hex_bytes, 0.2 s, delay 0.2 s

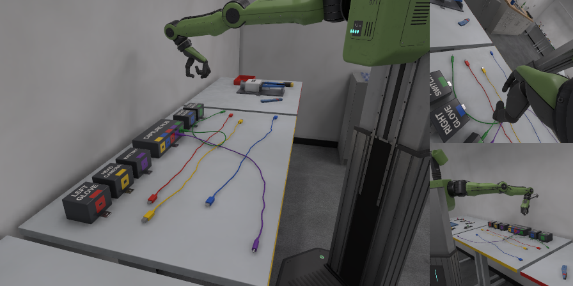R -78 284 1307, -7 99 -14, 99 9 9, 14, tips 18 26 106, 17 67 107, 6 44 74, -10 40 66. Base. Camera 517, 0 41 91, 100 1 0

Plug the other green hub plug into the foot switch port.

8147EA812800800800D9A8008008008008008008008008008008008009817F06E7
